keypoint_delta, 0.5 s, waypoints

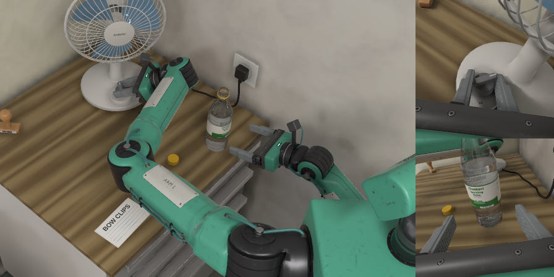R 197 1178 1028, -80 25 54, 56 1 83, 91. L -149 1210 1220, -84 52 17, 21 0 98, 31. Camera 2150, 6 75 65, 100 -8 0

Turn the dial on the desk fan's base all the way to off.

R500500500 L499501500507500528495499473
